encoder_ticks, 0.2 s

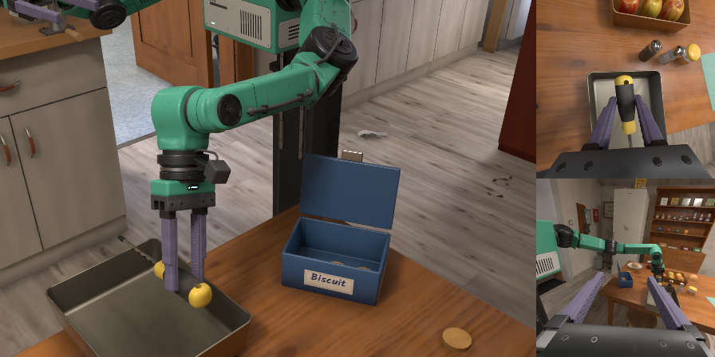R joints 59 29 -23 79 130 -93 125, 481 -27 370, -30 95 -10, 95 30 0, 80. L joints 65 48 -45 48 -137 76 86, 606 458 126, 31 34 -89, 95 -1 32, 33. Torso joints 722. Camera 933 982 663, -58 -63 -53, -74 68 0
2716,2373,1781,2949,3522,995,3476,80,2793,2590,1536,2593,486,2916,3023,33,722

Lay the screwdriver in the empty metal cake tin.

2716,2372,1781,2948,3522,994,3475,80,2761,2570,1532,2555,483,2862,3026,24,722
